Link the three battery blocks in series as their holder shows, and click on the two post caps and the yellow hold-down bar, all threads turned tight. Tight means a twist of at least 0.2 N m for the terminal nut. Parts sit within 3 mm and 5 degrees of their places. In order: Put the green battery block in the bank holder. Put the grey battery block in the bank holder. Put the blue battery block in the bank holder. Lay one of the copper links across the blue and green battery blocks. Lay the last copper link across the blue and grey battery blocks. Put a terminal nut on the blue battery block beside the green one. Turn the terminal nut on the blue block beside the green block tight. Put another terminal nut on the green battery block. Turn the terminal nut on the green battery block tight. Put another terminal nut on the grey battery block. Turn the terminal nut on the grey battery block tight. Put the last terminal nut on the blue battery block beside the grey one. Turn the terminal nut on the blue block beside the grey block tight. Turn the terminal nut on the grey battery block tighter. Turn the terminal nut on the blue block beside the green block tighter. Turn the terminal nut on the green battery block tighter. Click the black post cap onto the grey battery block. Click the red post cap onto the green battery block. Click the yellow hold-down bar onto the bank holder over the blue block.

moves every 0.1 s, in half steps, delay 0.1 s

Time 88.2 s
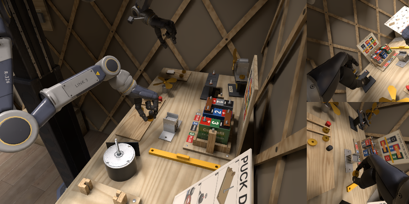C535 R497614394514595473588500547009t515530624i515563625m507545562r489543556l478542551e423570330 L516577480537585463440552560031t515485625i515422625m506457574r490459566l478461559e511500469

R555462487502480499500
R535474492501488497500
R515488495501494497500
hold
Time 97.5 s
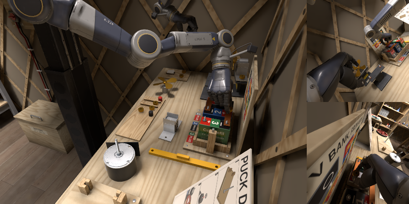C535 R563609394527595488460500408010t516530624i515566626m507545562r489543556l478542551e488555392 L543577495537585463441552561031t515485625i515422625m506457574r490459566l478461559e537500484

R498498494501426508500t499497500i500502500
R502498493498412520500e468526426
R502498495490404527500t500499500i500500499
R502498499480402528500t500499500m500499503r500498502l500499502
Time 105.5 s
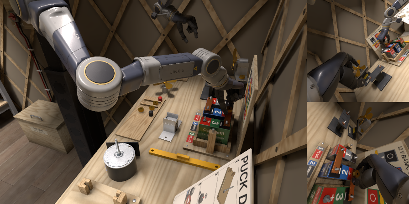C535 R563609394525595482557500582015t515525625i515569626m507543574r490541566l478539560e469551344 L543577495537585463441552561031t515485625i515422625m506457574r490459566l478461559e537500484

R497498497500432500500
R497498499500434500500
R497496499502436499500
R496496499502454499500
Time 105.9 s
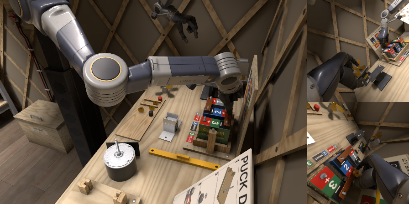C535 R563609393530595497511500599015t515525625i515569626m507543574r490541566l478539560e474550349 L543577495537585463441552561031t515485625i515422625m506457574r490459566l478461559e537500484

hold
hold
hold
R497500499
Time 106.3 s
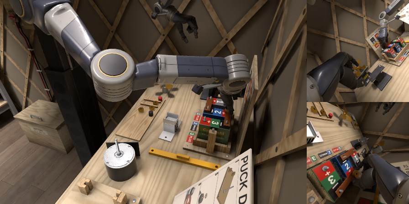C535 R563608394531595500503499600015t515525625i515569626m507543574r490541566l478539560e476550350 L543577495537585463441552561031t515485625i515422625m506457574r490459566l478461559e537500484

Rt500503500i500496500
Rt500506500i500493500
R497500499t500506500i501493500
R496500499499502498500t500501500i501492500
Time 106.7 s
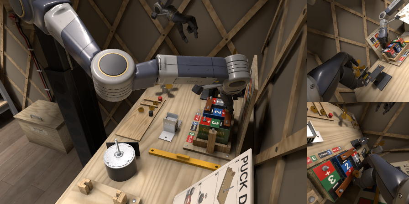C535 R563609394531595500503499600010t515528625i515565626m507543574r490541566l478539560e476550350 L543577495537585463441552561031t515485625i515422625m506457574r490459566l478461559e537500484

R496500499499504498500t500505498i501493498r500500499
R496500499500508500500t501510497i501489496m500500498r500500497l501501498
R497500499500516500500t502515496i502486495m500500497
R497500499500536500500m500500497r500500497l501500497e483500481
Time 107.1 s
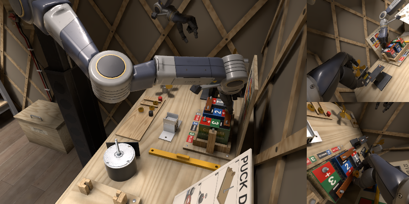C535 R563609394531595497510499599009t514529624i515563626m507543572r490541564l479540558e474551349 L543577495537585463441552561031t515485625i515422625m506457574r490459566l478461559e537500484

R497498499498558501500m500500497r500500497l500500498
R496498501500568500500m500500497l500500498
R497500503502568499500m500500497r500500497l500500498e478526497
R499500503500568500500e482542517
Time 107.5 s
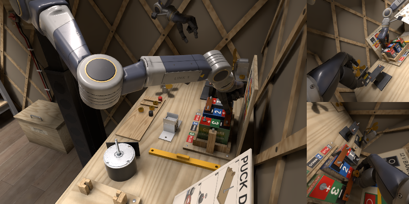C535 R563609394526595484554500584009t514530624i515564626m507543569r491540561l479540555e468552345 L543577495537585463441552561031t515485625i515422625m506457574r490459566l478461559e537500484

R499498503500572500500m500500497r499500497l500501498
R499498503500572500500
R501498502503576501500m500500497r500501498l500501498
R502498499510586505500
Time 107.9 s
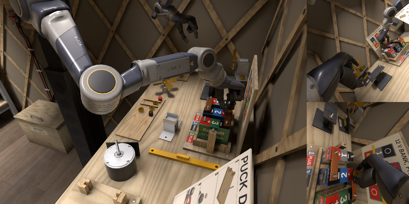C535 R563609394513596474590500543009t514530624i515564626m507543566r490541558l478541553e468559351 L543577495537585463441552561031t515485625i515422625m506457574r490459566l478461559e537500484

R501498497521594505500m500501498r500501498l500501498
R500498494534598501500e516520545
R497498492541598496500
R496498495528598495500t503513496m500501499r500502499
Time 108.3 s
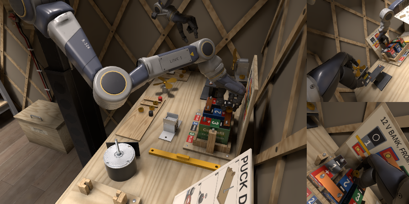C535 R563609393499600495596499472009t514530624i515564626m507544564r490542556l478542551e471564361 L543577495537585463441552561031t515485625i515422625m506457574r490459566l478461559e537500484

R497500497515598495500e534496556
R496500499511598490500
R494498500513598483500
R490500501513598476500
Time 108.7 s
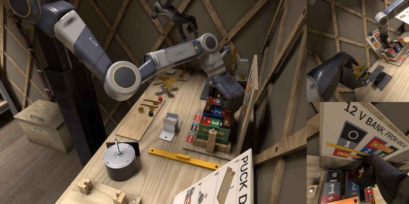C535 R563609393508600505552500415010t514529624i515563626m507545563r490543556l478542551e477564373 L543577495537585463441552561031t515485625i515422625m506457574r490459566l478461559e537500484

R490500501512598473500e526490557
R491500503505598473500e535476566
R494500506500594477500e544464578
R498500505498582488500
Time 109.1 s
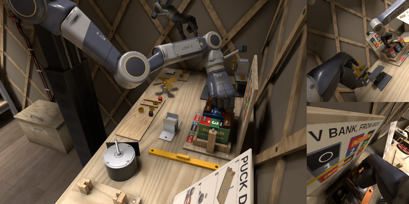C535 R563609393529595495482501402010t514529624i515563626m507545563r490543556l478542551e484561386 L542577495537585463441552561031t515485625i515422625m506457574r490459566l478461559e537500484

R498498505499562498500
R497498503501532502500
R496498501
Rt505513497
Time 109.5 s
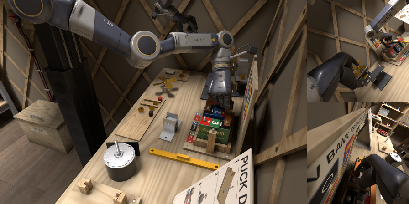C535 R563609394528595486455500411010t514530624i515564626m507545563r490543556l478542551e489553396 L543577495537585463441552561031t515485625i515422625m506457574r490459566l478461559e537500484

hold
Rt503509498i501491497
R496498501500498500500t499502499i500498499
R497498499500488500500t499499500i500501500
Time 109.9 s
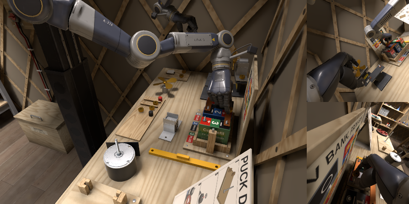C535 R563609394528595487456500410010t515529624i515565626m507545563r490543556l478542551e489553396 L543577495537585463441552561031t515485625i515422625m506457574r490459566l478461559e537500484

R497498497500464500500t499497500i500502500
R496500495501440502500t499496500i500502500
R496500495500420513500t500496500i500503500
R499498496498408524500t500499500m500500501e467524429
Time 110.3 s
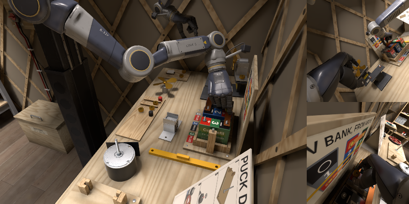C535 R563609394526596499496499400016t514525624i515568626m507545563r490543556l478542551e482563383 L543577495537585463441552561031t515485625i515422625m506457574r490459566l478461559e537500484

R501496497489404529500t501500500m500499505r500499502l500500503
R503498501479402526500m499498507r500498506l500499503
R503498501479402518500i500499499m499498508r500498504l501498506e472508442
R498498501481402511500m500499504r500498506l501499503
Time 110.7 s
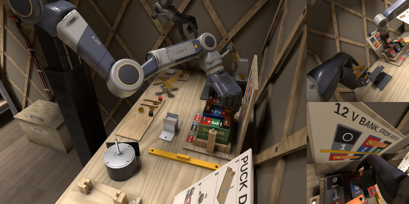C535 R563609394507600499566494425016t514525624i515569626m506543570r490541560l478540555e476565370 L543577495536585463441552561031t515485625i515422625m506457574r490459566l478461559e538500484

R496498501481402507500m500500502r500499505l500500503e461506435
R496500501479402507500m500500502l500500502
R497500503469404509500
R498498505458404508500m500501502r500500501e500466456
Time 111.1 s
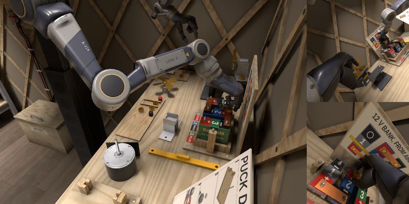C535 R563609394506599485599492491015t514525624i515569625m506542573r490540565l478540558e469565358 L542577495537585463441552561031t515485625i515422625m506457574r490459566l478461559e537500484

R497498503466404505500l500500501
R496500499481408507500
R494500496491418505500
R494498494498428501500l501499501e500462464
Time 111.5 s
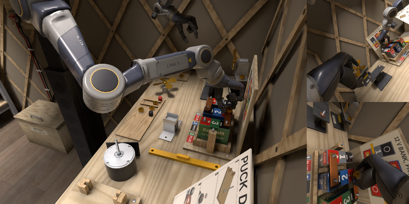C535 R563609394517595475582500557016t514525624i515569625m506543574r490540566l478540559e468556348 L543577495537585463441552561031t515485625i515422625m506457574r490459566l478461559e538500484

R494498494500432500500e502470476
R498498494500434500500
R499498496502434499500
R497498497502434499500
